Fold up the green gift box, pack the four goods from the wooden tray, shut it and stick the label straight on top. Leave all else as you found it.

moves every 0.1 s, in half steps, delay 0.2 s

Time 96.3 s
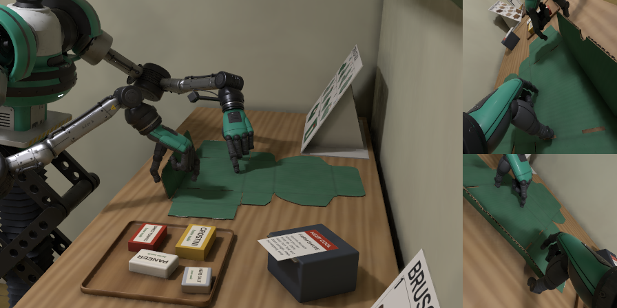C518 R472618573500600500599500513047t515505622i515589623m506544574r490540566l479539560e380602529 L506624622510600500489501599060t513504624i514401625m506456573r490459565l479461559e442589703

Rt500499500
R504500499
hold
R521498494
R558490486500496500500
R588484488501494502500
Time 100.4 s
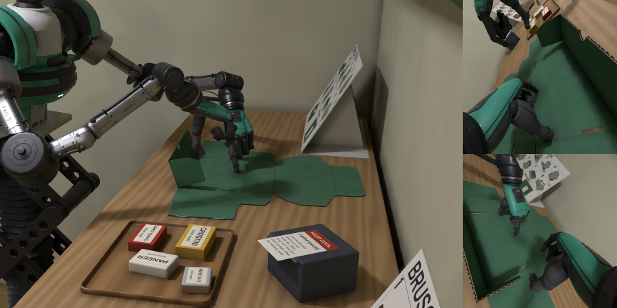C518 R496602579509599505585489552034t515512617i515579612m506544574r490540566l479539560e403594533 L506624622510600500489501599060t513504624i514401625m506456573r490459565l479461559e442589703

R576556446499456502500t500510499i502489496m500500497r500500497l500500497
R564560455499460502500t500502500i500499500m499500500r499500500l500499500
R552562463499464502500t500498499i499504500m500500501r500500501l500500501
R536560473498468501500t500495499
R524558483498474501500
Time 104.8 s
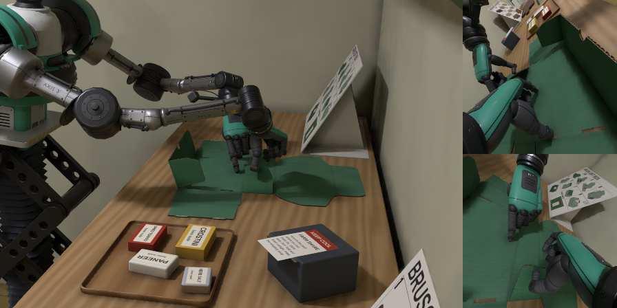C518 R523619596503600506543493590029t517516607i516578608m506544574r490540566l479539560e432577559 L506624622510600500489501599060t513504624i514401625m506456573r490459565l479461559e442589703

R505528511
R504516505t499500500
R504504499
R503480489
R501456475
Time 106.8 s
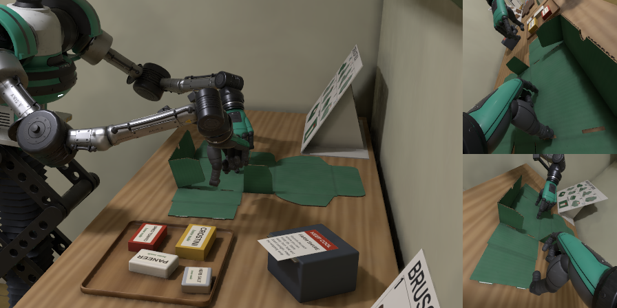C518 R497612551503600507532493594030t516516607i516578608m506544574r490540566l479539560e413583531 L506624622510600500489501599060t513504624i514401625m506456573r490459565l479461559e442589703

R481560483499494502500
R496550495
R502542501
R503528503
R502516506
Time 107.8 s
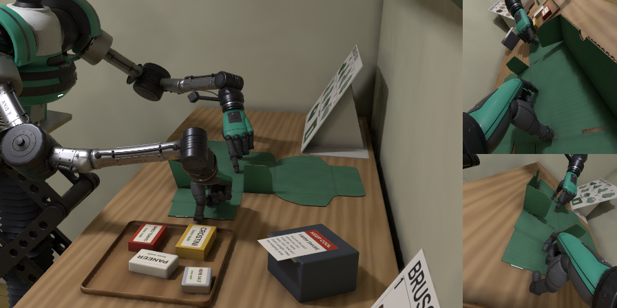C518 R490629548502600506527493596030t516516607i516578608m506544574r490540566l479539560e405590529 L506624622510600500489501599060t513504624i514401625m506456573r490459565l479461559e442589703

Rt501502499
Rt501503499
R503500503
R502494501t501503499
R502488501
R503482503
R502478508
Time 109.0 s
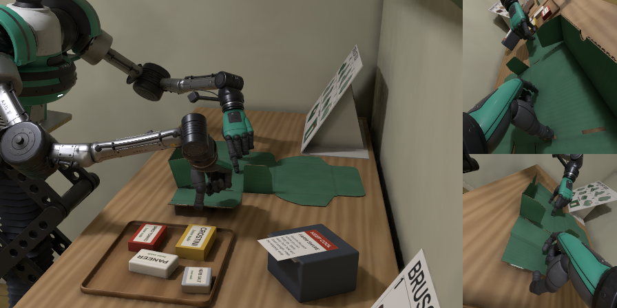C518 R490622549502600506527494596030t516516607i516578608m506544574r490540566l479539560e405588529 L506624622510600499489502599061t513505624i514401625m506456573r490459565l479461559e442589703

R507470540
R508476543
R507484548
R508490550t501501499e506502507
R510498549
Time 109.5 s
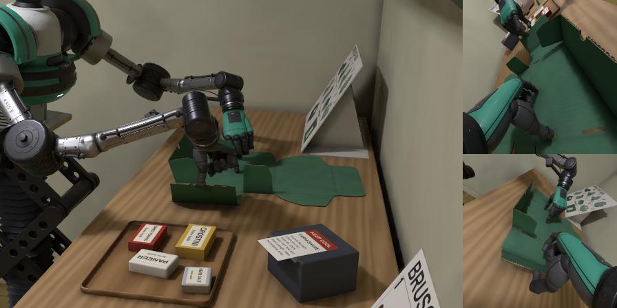C518 R491614555502600506527494596029t516517606i516578608m506544574r490540566l479539560e407587529 L506624622510599499489502599061t512504624i514401625m506456573r490459565l479461559e442589703

R510504549t501499500
R509510547t500498501
R508514543t500497501
R508516535t499497501
R505516526t499496501
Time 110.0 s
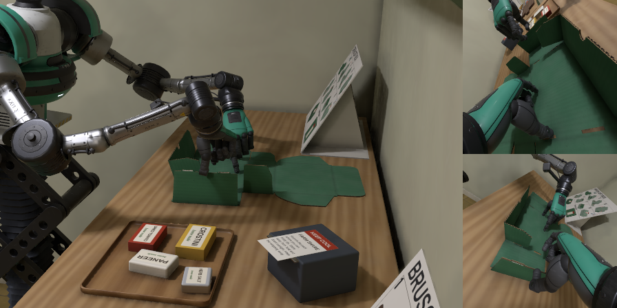C518 R492611568502600506527494596027t517519606i516578608m506544574r490540566l479539560e409588532 L505624622510600500489501599060t512504624i514400625m506456573r490459565l479461559e442589703

R502506508505496495500t499500500
R499486490510490483500t500503499i501497499m500500499r500500499l500500499
R496478455511488480500t500508498i501492498m500500497r500500497l500500497
R492482419t501514497i502486496l501500497
R490508397t501513497i502488496m500500497r500500497
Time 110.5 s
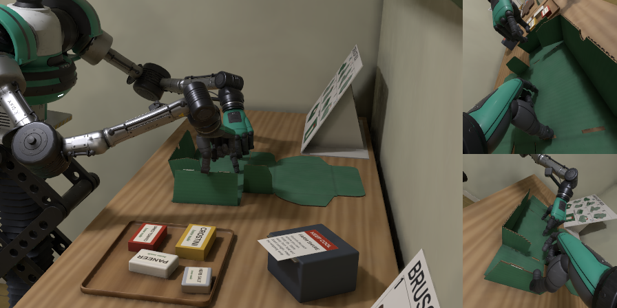C518 R492610571509599510522488597026t516519606i516576607m506544574r490540565l478539559e409590533 L506624622510600500489501599060t513504624i514401625m506456573r490459565l479461559e442589703

R490536397t500495502i500501502m500500502r500500503l500500502
R494554425t500494503i499504504m500500503
R499554465t500497502i500499502m500500502r500500502l500500501
R502544501t500499501i500499501m500500501r500500501l500500501
R504532522t500501500i500499500
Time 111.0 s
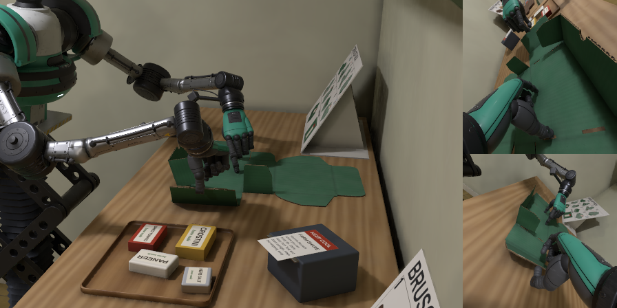C518 R490616550511599512520486597017t517524606i517569607m506543574r491540566l479539559e403588527 L506624622510600500489502599061t512504624i514401625m506456573r490459565l479461559e442589703

R506516529t501506498i501495498m500500499r500500499l500500499
R507496531t500502500i500498500m500500501r499500500l501500500
R505484534495498495500t500504500i500496501
R504482536486496487500t500499500i500500501m500500501l500500501
R504488530484494488500t501505498i501495498m500500498r500501498l500500499
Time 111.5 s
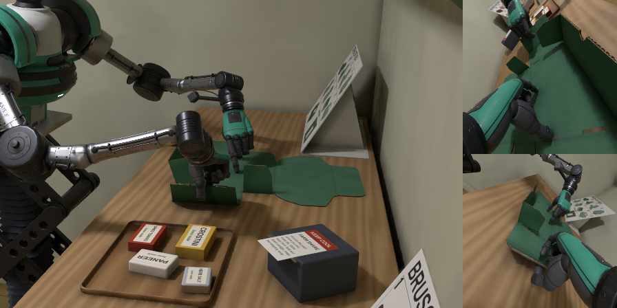C518 R490620555511599512520486597011t517528606i518564607m506543574r490540566l479539559e403590529 L506624622510600500489502599061t513504624i514401625m506456573r490459565l479461559e442589703

R505494517490496493500t501511495i502490494m500500497r500500497l500500497
R503498503m500500497
R501502496t502513494i502491495m500500497r500500497l501501497
R503502495i501495498m500500497r500500497
R503502497t502516493i501492498m500500497r500500497l501501498
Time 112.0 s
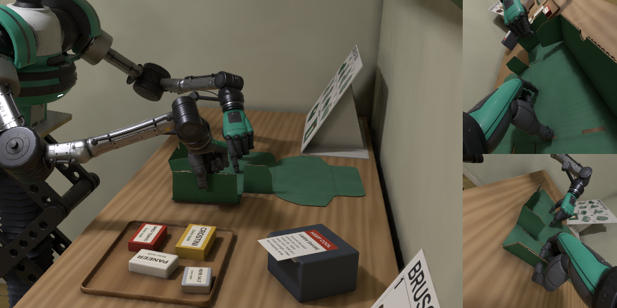C518 R490617559518598503517493598001t517533605i520554602m506543571r490540563l479539557e402591528 L506624622510600500489502599061t513504624i514401625m506456573r490459565l479461559e442589703

Rt502516493m500500497r500501497l500500498
Rt502517492i501493499m500500497l500500498
Ri501492498r500501497l500500498
Rt503517490m500500497l500501498
Ri502491495m500500497r500501498
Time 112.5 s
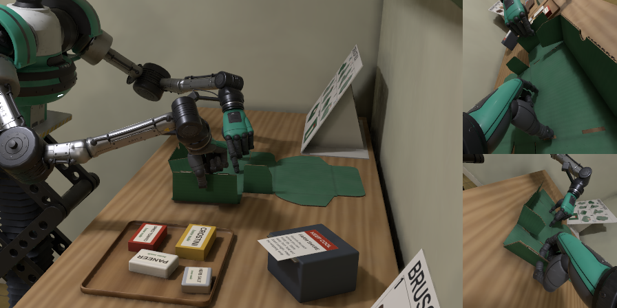C518 R490617559518598504516493598000t517536606i520550603m506545569r490541559l479540553e401591528 L506624622510600500489502599061t512504624i514401625m506456573r490459565l479461559e442589703

R504500501l500501499
R504488507496502501500m500500497r500501499
R506472513492502502500
R506460521487500504500
R507454527484500502500
R509454539480500503500
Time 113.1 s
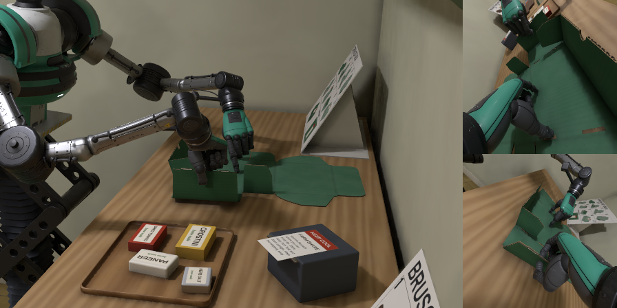C518 R490615560518598501517496598000t517535606i520550604m506547566r490542556l478542551e402590528 L506624622510600500489502599061t513504624i514401625m506456573r490459565l479461559e442589703

R511458549476502504500
R512464559475502507500
R511470563476502504500
R513480569476500504500
R514490573476500504500
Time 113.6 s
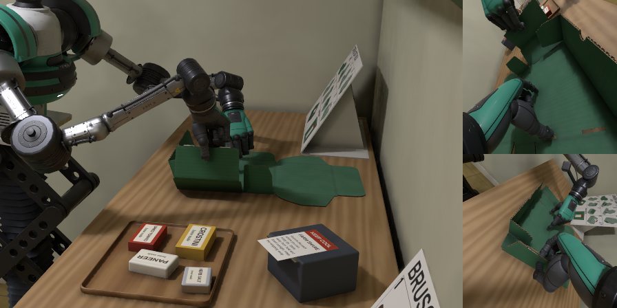C518 R491604568515597483517515597000t517535606i520549604m506548566r490543556l478542551e411585531 L506624622510599500489502599061t512504624i513401625m506456573r490459565l479461559e442589703

R514498573477500506500
R513504563479502506500t502520488
R511506540487502504500i502492493m500498499
Rt502519487
R503508482
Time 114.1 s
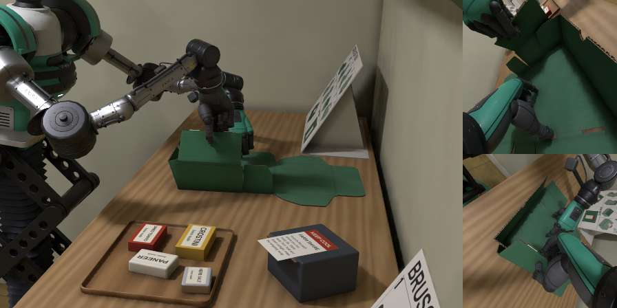C518 R493600584511592463516535592000t517534607i520549605m506547564r490543556l478542551e422581540 L506624622510599500489502599061t512504624i513401625m506456573r490459565l479461559e442589703

R500510456
R499520444
R499526451t502514492i502493495m500499500
R502526470504500501500t500505498i500497499m500500501
R504518491508500500500t500499500i500501500
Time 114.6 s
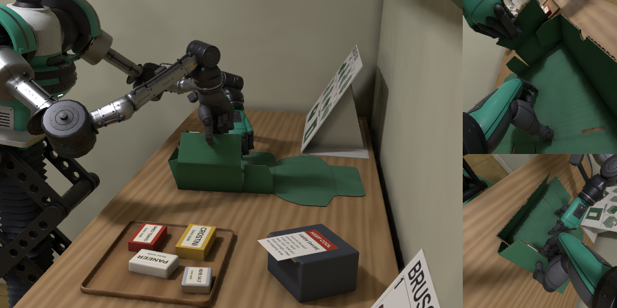C518 R492602580511591460516538591000t517535607i520550605m506546562r490543556l478542551e421581538 L506624622510599500489501599060t512504624i513401625m506456573r490459565l479461559e442589703

R505512503t500498500
R506508507t500500499
R506508507t500499500
R505502505504500499500t500497500i500504500 L500516506503496503500t503495500i502506501
R503474497520500497500t499492499i498514501m500498504r500499502l501498502 L497476511501480504500t503484501i502517502m500500499r500500499l500499499
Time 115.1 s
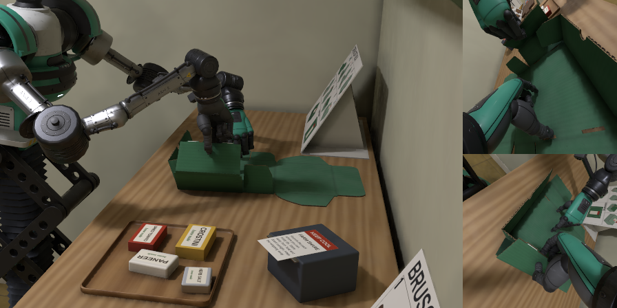C518 R492605577511593464516534593001t518533607i520551605m506546563r490543556l478542551e418582536 L506624622510600500489501599061t512504624i513401625m506456573r490459565l479461559e442589703

R502442485538500494500t500497499i499509502m500500504l501498503 L493428519500460506500t503472501i502530502m500500497r500500497l500500498
R499418480547500491500t499494499i498510502m500500506r500498506l500498506 L482392532497448505500t503465497i502536498l500500497
R498416486545500492500t500497500m500500505r500499504 L468388548497446503500t502473495i502526495m500500497r500500497l501500497
R506442523530504496500t499493500i498510500m500499505 L450410568497448503500t500518499i499482498m500500504r500501503l500500503
R518476559515508500500t500499500i499504500m500498504r500500502l501500502 L440434583497448505500t499521502i499479502m500500504l500500503e463482585
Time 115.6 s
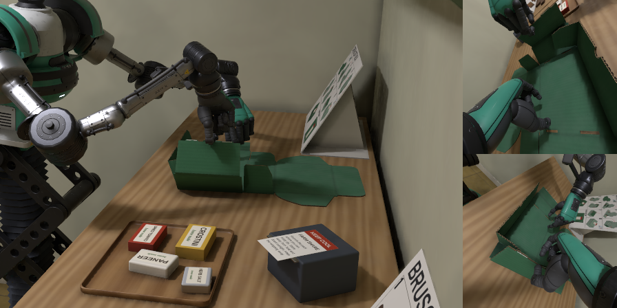C518 R493599576514597480517518597012t517527607i518562607m506545567r490541558l479540553e416583534 L505616624507600501472501596029t515484626i515423627m506456571r490459563l479461557e442588708

R530510577504510505500t499495500i499508500r500500502 L430462592497448505500t498525500i499475500m500500502r500500502l500500502
R536532571502510506500t500498500i500504501r500500502l501500502 L421486590497448505500m500500501r500500501l500500501
R534552557501510504500t499494500i499507500m500500501r500500502 L416526571498448507500m500500501
R530564541501510502500t500498500i500502500r500500502l500500501 L424562546498448507500t500503500
R526576528501510502500t499494504i499506504 L451596518500448506500
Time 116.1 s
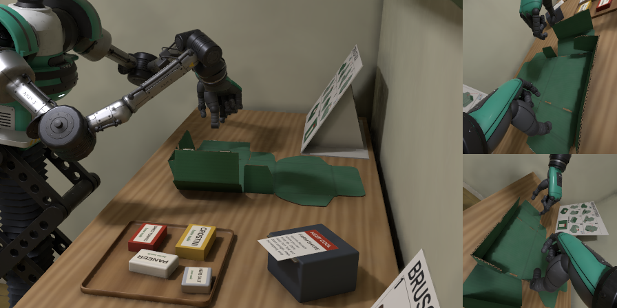C518 R498591588513599497523500597024t516520607i517574607m506544574r490541564l479539559e420583540 L488598645504600501429503570044t515493623i515412624m506456573r490460565l479461559e431584729

R522584519501510504500t500498501i500502501 L479606498499450504500
R518588514501510504500t499493507i499505506 L495576489499468504500
R512582507501510504500t499496504 L498534494501486502500
R505566505501508502500t499494509i499505509
R501552502501506502500t500498503i500502503
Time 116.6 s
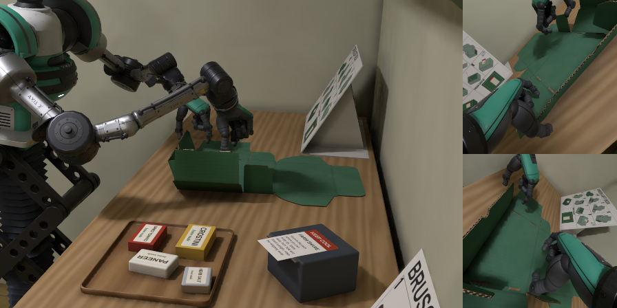C518 R504610596509600497531500595033t516514610i516580611m506544574r490540566l479539560e420588546 L478618649500600499407500536048t515496623i515410624m506456574r490460566l479461559e419590734

R500544500t500496507i500504508
R499546498t500496506
R500542500i500504505
R498536501
R498532499
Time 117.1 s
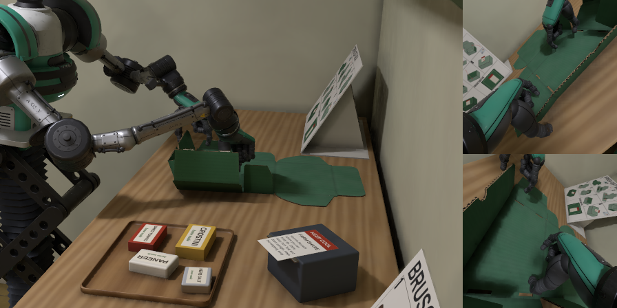C518 R504623596507600497535500594043t515507619i515587621m506544574r490540566l479539560e418592548 L477618649500600500406500535048t515496623i515410624m506456574r490460566l479461559e419591733

Ri501504500
Ri501505501
R499532496t501499501 L506502498
Ri501506501
Ri501507501
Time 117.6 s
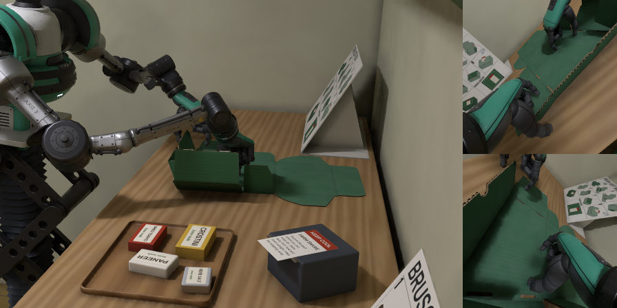C518 R505625597509600498536499593045t514505623i514586623m506544574r490540566l479539560e417593548 L477618649500600500406500535048t515496623i515410624m506456574r490460566l479461559e419591733

hold
Ri502508500 L508502500
Ri502509500 L510502499
hold
Rt500497500i502510499
hold
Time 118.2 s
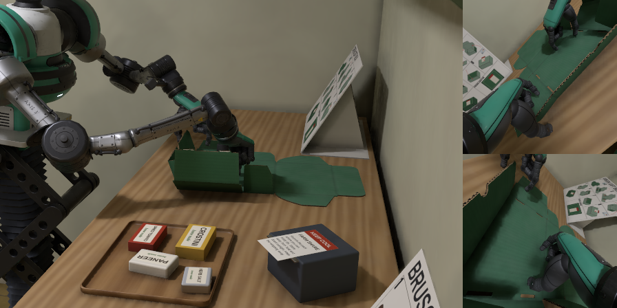C518 R505624597509600498536498593044t515506623i515586624m506544574r490540566l479539560e417593548 L477618649500600500406500535048t515496623i515410624m506456574r490460566l479461559e419591733

Ri502511499
L518498499
Rt499496500 L560488500
Ri501510500 L596480494
L601480476501500502500
L579486455502500506500
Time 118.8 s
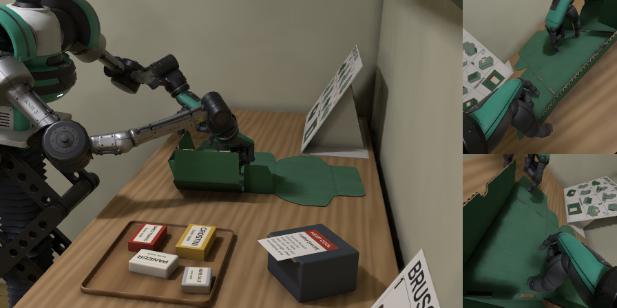C518 R505624597509600498536499593046t514505623i515590623m506544574r490540566l479539560e417593548 L482617649500600500406500535048t515496623i515410624m506456574r490460566l479461559e421591731

Rt497497500 L553490438505500509500
Rt498497500 L528496430505500511500t499498499
L505498428505500511500
L486502433505500509500
L469506442505500509500t501499500
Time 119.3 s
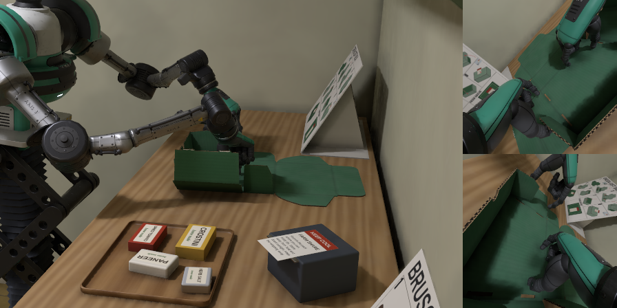C518 R504624597509600498536498593046t514505623i515589624m506544574r490540566l479539560e417593548 L498614639494600502407494535048t513496623i515410624m506456574r490460566l479461559e435592714

L460512453502500508500
L455516467
Rt498497500 L458518476t502500500
L472514487501500502500
L489496497499500498500t502501500
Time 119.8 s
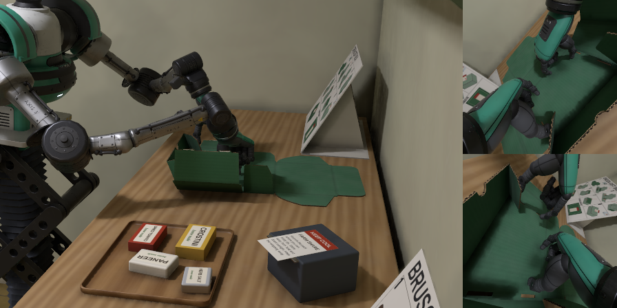C518 R504624597509600498536498593046t514505623i515589624m506544574r490540566l479539560e417593548 L490615626488599504407487535046t512494623i515410624m506456574r490460566l479461559e438594704

Rt498498500 L500460506495500489500t501501500e505488517
L488434510490500478500
L449442504488500470500t498501500
L420478495487500468500
L434524493492500477500t500501500
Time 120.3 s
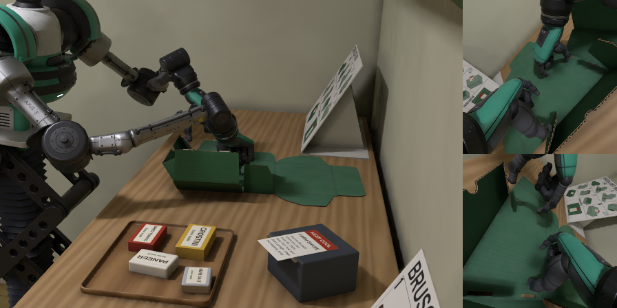C518 R504624597509600498536498593046t514505623i515589624m506544574r490540566l479539560e417593548 L485609625496600501407495536046t514494623i515410624m506456574r490460566l479461559e437594707

L476548494494500487500t502501501
Rt499498500 L528534494
L556508493
L564494493
Ri502508499 L552496494t497498500
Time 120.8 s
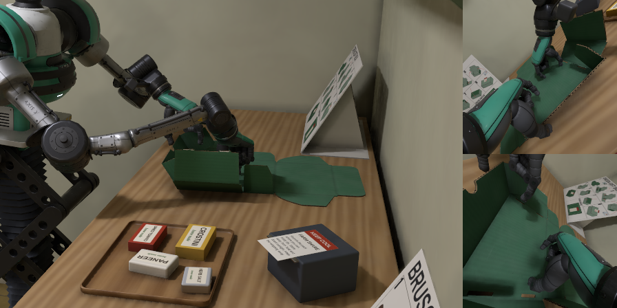C518 R504624596509600498536498593046t514506623i515590624m506544574r490540566l479539560e417593548 L475611624513599495407514535048t514496623i515410624m506456574r490460566l479461559e430598713

Rt497499501 L534498497
Ri502507500 L515494502t500498501i499503497
L491478511t502491501i500508500m500500499l500500499e505490509
Ri501502500 L483458519500502500500t502482500i501515500m500500497r500500497l501500497e505484519
Ri501502500 L501444533500510500500t502473497i502523499
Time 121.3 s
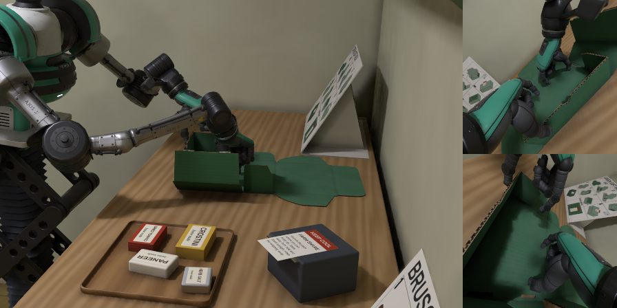C518 R504625597509600497536499593049t513505623i515594623m506544574r490540566l479539560e418593548 L484610623513599495407514535048t514497624i515411623m506456574r490460566l479461559e433596710

Ri501501500 L533446543501522502500i502519497m500500497r500500497l501499497
Ri501500501 L569472547503534503500t501483496i501515496m500500497r500500497l501500497
Ri501499501 L591498545503542503500t499524501i498478501m500501500r500500499l500500499
Ri501499501 L602520544503546503500t499524498i498480493m500500504r499500504l500500504
Ri501498501 L602530544502546501500t499516489i499488486
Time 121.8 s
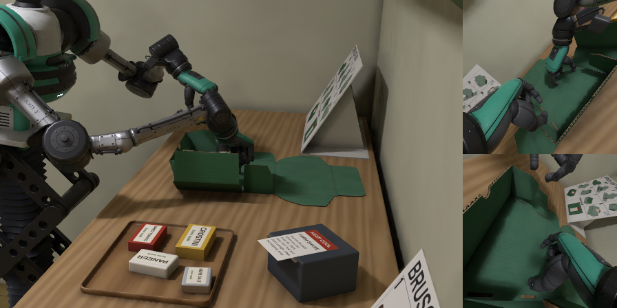C518 R504625597509600497536499593049t513505623i515593623m506544574r490540566l479539560e418593548 L485599630513599494411514544009t516470622i517436621m506456571r491460562l479461556e434590719

L601538543502546501500t501495488i501502493
Ri501497500 L599546541503546503500t500488496i501509499m500500499r500499499l500500499
Rt498500500i501497500 L596552538503546503500t500501496i500500497m500500501r500500501l500500501
Ri501496500 L591562537503544503500t499502494i499498496m500500501r500500501
Rt498500500i501495501 L584570533502544501500t500503495i500496496
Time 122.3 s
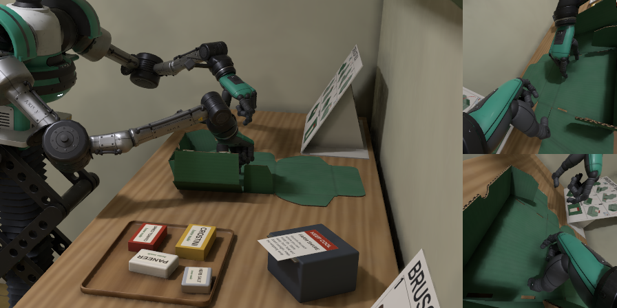C518 R504624597509600498536499593049t513504623i515592624m506544574r490540566l479539560e417593548 L510605642507599493438510578027t516482613i516424613m506456574r490460565l479461559e437584722

L570576528502542501500t500500497
Ri501494501 L546570516502536501500
L525560508502526499500
Ri501493501 L513550501
L506542500502504499500
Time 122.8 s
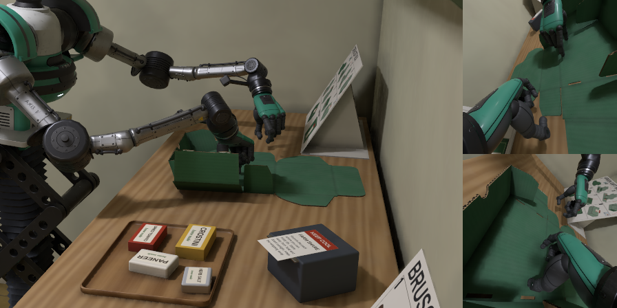C518 R504624597509600498536499593049t513504623i515592624m506544574r490540566l479539560e418593548 L528620650502600492470508595029t516484607i516422608m506456574r490460566l479461560e446581708

Rt498501500i501492501 L504528499
L504516493
Ri501492501 L502506479
Ri501491501 L500504471
L502504477
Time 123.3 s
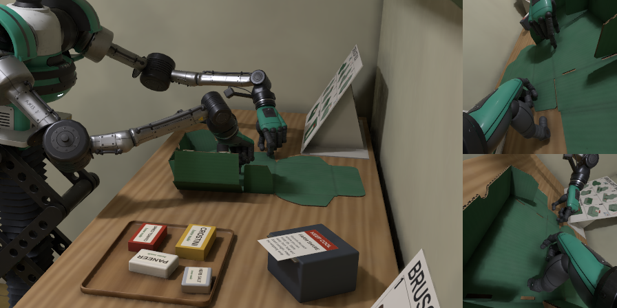C518 R504624597509600498536499593049t513504623i515592624m506544574r490540566l479539560e418593548 L529628650502600493475508597029t516484607i516422608m506456574r490460566l479461560e447582704

Ri501490501
Rt498502500
hold
Rt499503500i502490500
hold
Ri502489500 L504504493t501499499
Rt499504500
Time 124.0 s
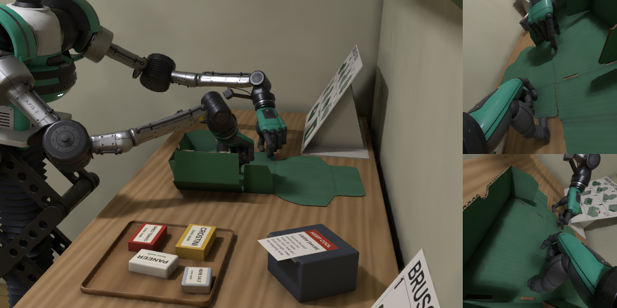C518 R504624597509600498536499593049t513503623i515591624m506544574r490540566l479539560e418593548 L528628647502600493475507597030t516484607i516422608m506456574r490460566l479461560e447582702

Ri501488501
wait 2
Rt499505500 L503498495
Ri502487501 L501492498
L503486497
Rt499506500 L503482495
L504476491
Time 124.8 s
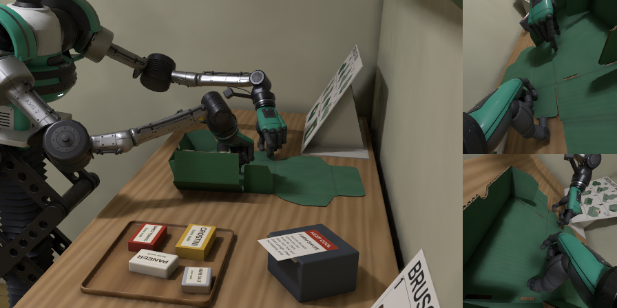C518 R504624597509600498536499593049t513503623i515591624m506544574r490540566l479539560e418593548 L528627647502600493475507597030t516484607i516422608m506456574r490460566l479461560e447582703

L502472485
Ri501486500 L502466479
Rt499507500 L503462472
L500460463
Ri502486500 L500466456
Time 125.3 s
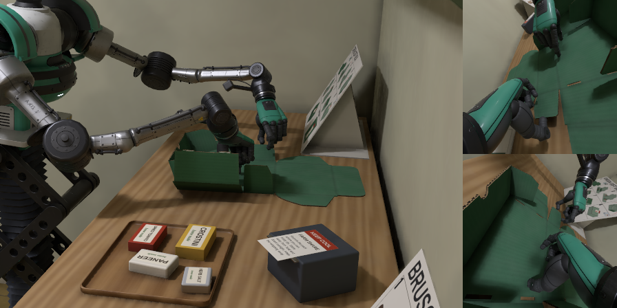C518 R504624597509600498536499593049t513503623i515591624m506544574r490540566l479539560e417593548 L528621645502600493475507597030t516484607i516422608m506456574r490460566l479461560e448580703

L500472448
Rt500508500i502486501 L499478442t501499499
L496490435
Rt500509500 L498500432
L498516434
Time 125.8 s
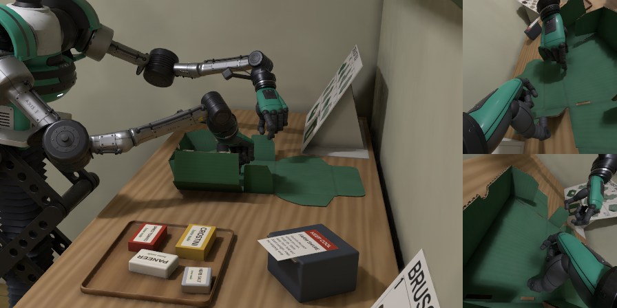C518 R504624597509600498536499593048t513503623i515589624m506544574r490540566l479539560e418593548 L527611635502600493475507597029t516484607i516422608m506456574r490460566l479461560e451577699

Rt500509500i502486500 L497528438
Rt500509500 L500540446t500502500
Rt500510500 L499544452
Ri502486500 L499548461t500502500
L501548466
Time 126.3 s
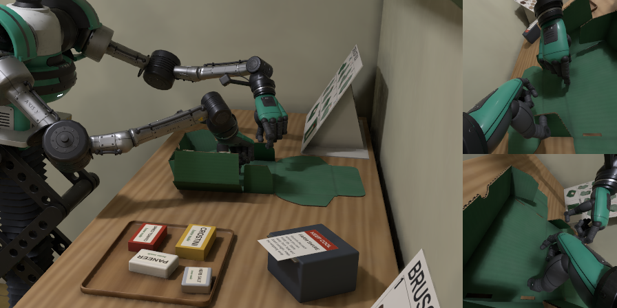C518 R504624597509600498536499593048t513504623i515589624m506544574r490540566l479539560e417593548 L525614620501600493475507597028t517483606i516422608m506456574r490460566l479461560e452578690

Rt500511500 L502540479
L503530487
L503518495
L504506499t499501500
Rt500511500 L507480510
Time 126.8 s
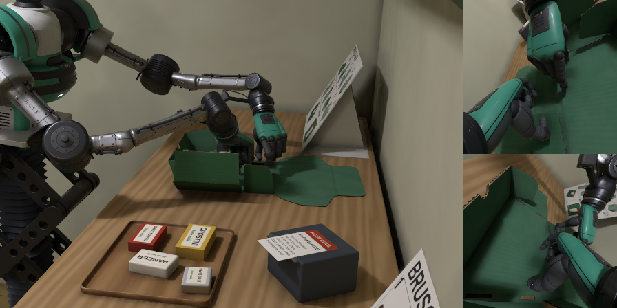C518 R505624597509600498536499593047t514504623i515589624m506544574r490540566l479539560e417593548 L525624613501600493475507597030t516484607i516422608m506456574r490460566l479461560e451580684

L508458523e508486529
L510446535
Rt500511500 L510446545
L516442564t500499500
L517438583
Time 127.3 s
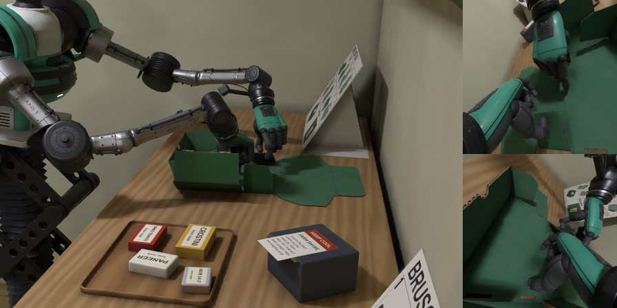C518 R505624597509600498536499593047t513505623i515589624m506544574r490540566l479539560e418593548 L525619616502600493475507597030t516485607i516422608m506456574r490460566l479461560e452578689

L505450594501504502500
L490470598501506502500
Ri501487500 L473492597501508502500
L462506594501510502500
L452518590501510502500
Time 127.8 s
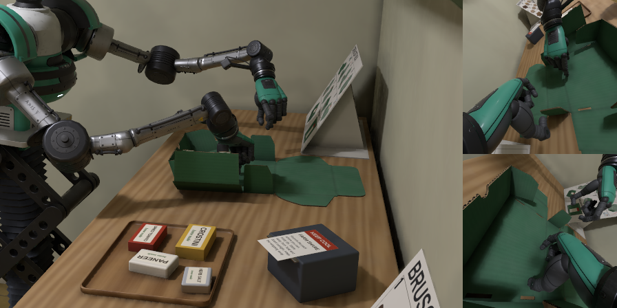C518 R505624597509600498536498593046t513505623i515589624m506544574r490540566l479539560e417593548 L525604638502600493477507597029t515484607i516422608m506456574r490460566l479461560e451576702

Ri502488500 L447528587501510502500
L446538581501510502500e445514578
L447548577499510504500e443510570
L450562568499510504500
L456572558501510502500
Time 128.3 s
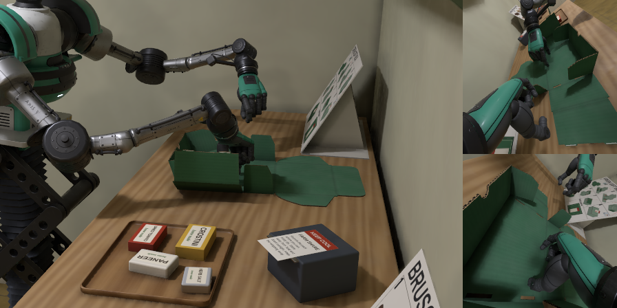C518 R504624597509600498536499593046t513505623i515589624m506544574r490540566l479539560e418593548 L513607660503600493485507599029t516484607i516422608m506456574r490460566l479461560e439580722

L471570537501508502500
L487560520
L499552504501502502500
Ri501488500 L501546498
L503530495
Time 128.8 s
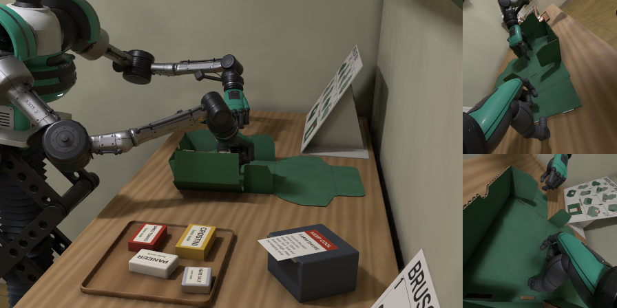C518 R505624597509600498536499593046t513505623i515589624m506544574r490540566l479539560e417593548 L503622673501600492492508599029t516484607i516422608m506456574r490460566l479461560e428584732

L502516493
L504506484
L501504475
L502504479
Lt501500500
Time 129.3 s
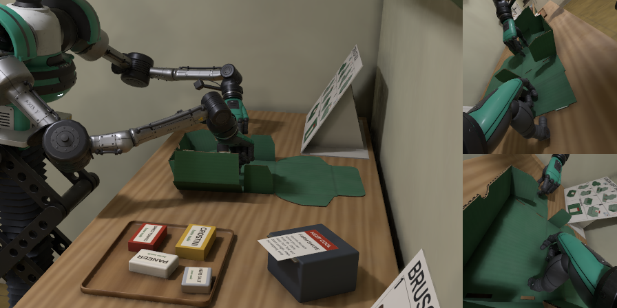C518 R504624597509600498535499593046t513505623i515589624m506544574r490540566l479539560e417593548 L502628672501600493492507599029t515484607i516422608m506456574r490460566l479461560e427586731

hold
hold
L505498495
Ri502489501 L505490495
L505484495t501498499
L504480493
